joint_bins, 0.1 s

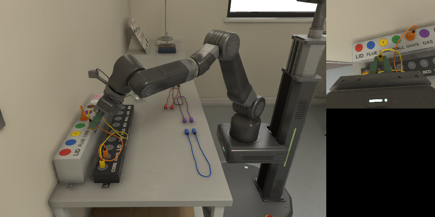R joints -40 46 45 -24 62 54, 716 365 152, 58 1 -82, -10 -99 -9, 13. Torso joints 253. Base. Camera 494 1053 567, -1 -89 -46, -100 1 0

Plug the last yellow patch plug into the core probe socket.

130 131 127 119 120 126 0 128 128 128 128
